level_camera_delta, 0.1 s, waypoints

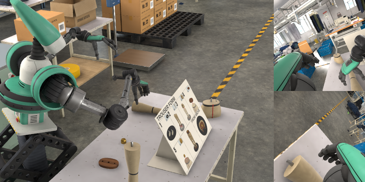R -18 1013 1910, 13 99 -4, 33 -1 94, 84, tips 15 -3 124, 21 96 126, 4 96 125, -13 96 122, -27 93 108. L -202 781 2033, 46 84 -28, -87 49 7, 96, tips 15 12 123, 21 -106 124, 4 -106 125, -13 -107 122, -28 -104 102. Base. Camera 1103, -2 45 89, 100 3 0

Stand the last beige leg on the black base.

R500504500501500501498t500503500i500498500m500498500r500498500l499502499 L500500500t500500500 B500500500
